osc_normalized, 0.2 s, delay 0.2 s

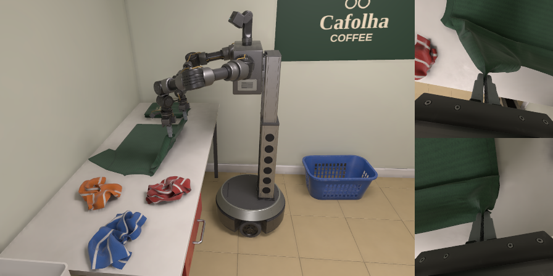R 490 -27 882, -10 0 -100, 0 -100 0, 3. L 486 438 981, -5 0 -100, 0 -100 0, 5. Base. Camera 67 1893 1723, 12 -88 -46, -99 -12 -4

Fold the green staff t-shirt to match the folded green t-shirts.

[-0.040, 0.001, 0.006, 0.002, -0.064, 0.001, 0.99, -0.115, 0.003, 0.001, -0.002, -0.029, -0.001, 0.88, 0.000, 0.000, 0.000]
